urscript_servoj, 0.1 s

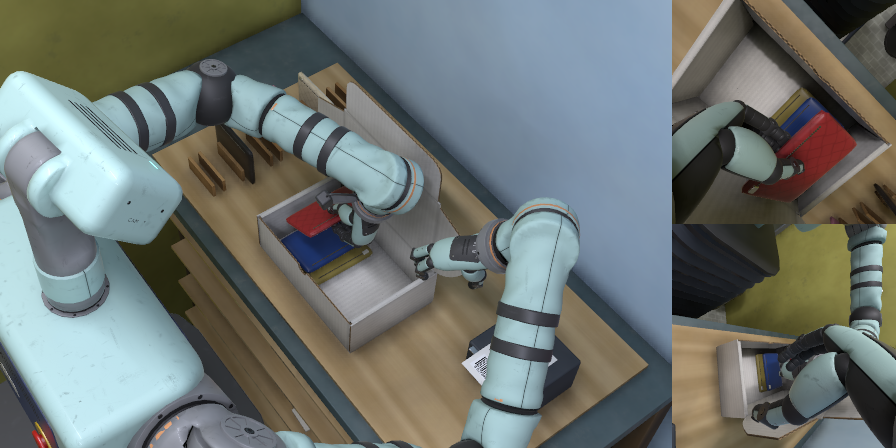R joints 53 31 -15 95 144 -137 -22, 447 -111 251, 20 19 -96, -62 78 3, 51, tips 13 8 105, 18 72 106, 3 71 105. L joints 73 29 -71 87 121 -139 34, 441 133 129, -1 87 -50, -1 50 87, 7, tips 13 -30 105, 18 -49 105, 4 -50 105. Torso joints 331. Base. Camera -113 -625 1334, 36 49 -79, 81 -58 1
servoj([0.9234, 0.5352, -0.2700, 1.6558, 2.5127, -2.3891, -0.3859]) # right
rq_move(93) # right
set_thumb([0.013, 0.008, 0.105]) # right
set_index([0.018, 0.072, 0.106]) # right
set_middle([0.003, 0.071, 0.105]) # right
servoj([1.2810, 0.5003, -1.2400, 1.5136, 2.1143, -2.4317, 0.5972]) # left
rq_move(233) # left
set_thumb([0.013, -0.030, 0.105]) # left
set_index([0.018, -0.049, 0.105]) # left
set_middle([0.004, -0.050, 0.105]) # left
set_torso([0.331])
set_base([0.000, 0.000, 0.0000])

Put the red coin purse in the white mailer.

rq_move(91) # right
set_thumb([0.013, 0.007, 0.105]) # right
set_middle([0.003, 0.072, 0.105]) # right
servoj([1.2293, 0.4742, -1.2259, 1.4870, 2.0392, -2.4077, 0.5524]) # left
rq_move(255) # left
set_thumb([0.015, -0.045, 0.100]) # left
set_index([0.017, -0.041, 0.103]) # left
set_middle([0.004, -0.044, 0.103]) # left
set_base([0.000, 0.000, -0.0001])
